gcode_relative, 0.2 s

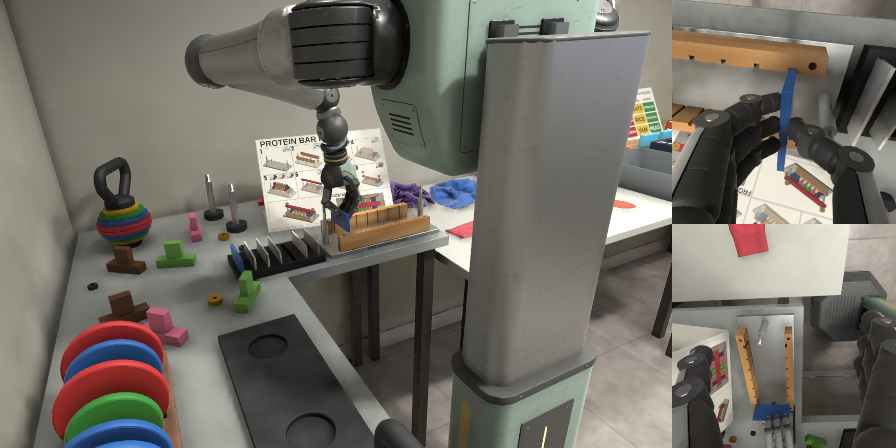R 453 -306 261, 1 0 -100, -100 -2 -1, 126, tips 0 -75 145, 23 74 147, 0 74 147, -23 74 147. L 493 33 112, 14 -14 -98, 1 99 -14, 2, tips 0 10 144, 23 -9 146, 0 -9 147, -23 -9 146. Base. Camera -518 506 548, 84 -38 -39, -43 -90 -4

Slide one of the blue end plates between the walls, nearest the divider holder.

T2 G91 G1 X0.2 Y0.3 Z-6.0 A0.0 B0.0 C0.0 S0.0
